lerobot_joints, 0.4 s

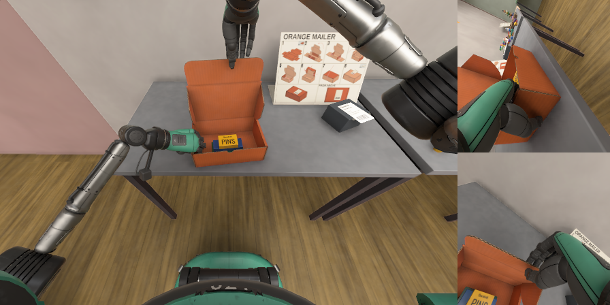R joints 98 20 -65 89 51 -95 58, 595 -8 1080, 7 0 -100, 100 2 7, 7, tips 15 34 125, 21 56 126, 4 57 125, -12 58 122, -28 60 109. L joints 21 35 -19 112 66 -64 -70, 502 122 806, 46 -10 -88, -2 99 -12, 4, tips 16 -34 124, 21 -54 125, 4 -54 125, -13 -53 122, -28 -55 110. Torso joints 212. Base. Head 0 43. Camera 152 0 1253, 61 0 -79, 0 -100 0
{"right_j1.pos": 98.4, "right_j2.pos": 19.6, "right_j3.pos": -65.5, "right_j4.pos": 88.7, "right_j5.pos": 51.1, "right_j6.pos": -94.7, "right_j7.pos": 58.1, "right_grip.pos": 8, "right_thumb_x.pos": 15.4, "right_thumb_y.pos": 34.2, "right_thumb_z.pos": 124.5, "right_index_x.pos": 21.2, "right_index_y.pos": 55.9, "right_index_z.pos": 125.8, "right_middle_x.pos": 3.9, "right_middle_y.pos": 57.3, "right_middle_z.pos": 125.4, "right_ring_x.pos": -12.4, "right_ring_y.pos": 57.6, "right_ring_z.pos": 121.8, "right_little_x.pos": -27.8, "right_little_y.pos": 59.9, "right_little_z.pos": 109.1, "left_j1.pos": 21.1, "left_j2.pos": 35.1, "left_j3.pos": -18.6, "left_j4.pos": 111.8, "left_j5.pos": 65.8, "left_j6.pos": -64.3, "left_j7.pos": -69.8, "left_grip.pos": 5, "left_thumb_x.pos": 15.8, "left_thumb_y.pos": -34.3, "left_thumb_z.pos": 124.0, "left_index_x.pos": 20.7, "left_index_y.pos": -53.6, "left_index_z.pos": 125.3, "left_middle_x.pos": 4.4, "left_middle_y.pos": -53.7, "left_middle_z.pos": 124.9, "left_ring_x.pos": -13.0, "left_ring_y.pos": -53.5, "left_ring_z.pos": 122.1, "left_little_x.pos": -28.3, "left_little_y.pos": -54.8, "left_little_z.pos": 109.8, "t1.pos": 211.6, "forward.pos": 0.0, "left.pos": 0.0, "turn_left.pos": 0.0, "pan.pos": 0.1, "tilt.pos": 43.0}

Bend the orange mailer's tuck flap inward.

{"right_j1.pos": 98.4, "right_j2.pos": 19.4, "right_j3.pos": -65.5, "right_j4.pos": 88.3, "right_j5.pos": 51.1, "right_j6.pos": -94.5, "right_j7.pos": 57.9, "right_grip.pos": 0, "right_thumb_x.pos": 15.4, "right_thumb_y.pos": 41.8, "right_thumb_z.pos": 123.3, "right_index_x.pos": 20.7, "right_index_y.pos": 48.5, "right_index_z.pos": 125.0, "right_middle_x.pos": 3.9, "right_middle_y.pos": 52.3, "right_middle_z.pos": 125.4, "right_ring_x.pos": -12.5, "right_ring_y.pos": 53.7, "right_ring_z.pos": 121.6, "right_little_x.pos": -27.9, "right_little_y.pos": 51.1, "right_little_z.pos": 109.2, "left_j1.pos": 21.4, "left_j2.pos": 34.5, "left_j3.pos": -19.1, "left_j4.pos": 109.7, "left_j5.pos": 66.0, "left_j6.pos": -63.5, "left_j7.pos": -71.1, "left_grip.pos": 0, "left_thumb_x.pos": 17.7, "left_thumb_y.pos": -56.9, "left_thumb_z.pos": 115.5, "left_index_x.pos": 19.7, "left_index_y.pos": -42.0, "left_index_z.pos": 120.7, "left_middle_x.pos": 4.3, "left_middle_y.pos": -48.7, "left_middle_z.pos": 122.9, "left_ring_x.pos": -12.0, "left_ring_y.pos": -49.0, "left_ring_z.pos": 120.9, "left_little_x.pos": -26.8, "left_little_y.pos": -52.5, "left_little_z.pos": 108.9, "t1.pos": 211.6, "forward.pos": -0.1, "left.pos": 0.0, "turn_left.pos": 0.0, "pan.pos": 0.1, "tilt.pos": 43.0}
